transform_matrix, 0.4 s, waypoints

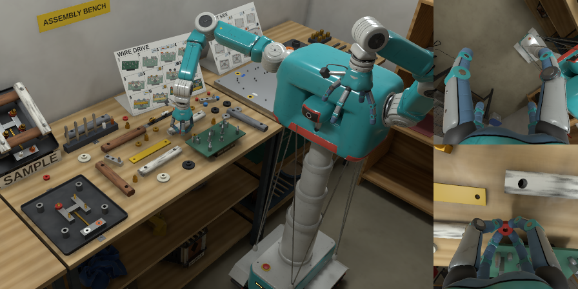R 340 -490 58, 0 -1 -100, -77 63 0, 17, tips 0 -15 122, 15 0 123, 0 15 123, -16 0 123. L 433 237 576, 0 0 -100, 0 -100 0, 126, tips 0 73 123, 73 0 123, 0 -73 123, -73 0 123. Base. Camera 1456 648 1240, -60 -51 -62, -68 73 6
right matrix: -0.633 -0.774 -0.004 0.340 -0.774 0.633 -0.007 -0.490 0.008 -0.001 -1.000 0.058; gripper: 0.017; thumb: 0.000 -0.015 0.122; index: 0.015 0.000 0.123; middle: 0.000 0.015 0.123; ring: -0.016 0.000 0.123
left matrix: 1.000 0.001 0.005 0.433 0.001 -1.000 -0.002 0.237 0.005 0.002 -1.000 0.576; gripper: 0.126; thumb: 0.000 0.073 0.123; index: 0.073 0.000 0.123; middle: 0.000 -0.073 0.123; ring: -0.073 0.000 0.123
base: 0.000 0.000 0.000

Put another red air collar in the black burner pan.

right matrix: -0.464 -0.886 0.001 0.403 -0.886 0.464 -0.002 -0.440 0.002 -0.002 -1.000 0.108; gripper: 0.002; thumb: 0.000 0.002 0.113; index: -0.009 0.000 0.107; middle: 0.000 -0.010 0.106; ring: 0.008 0.000 0.107
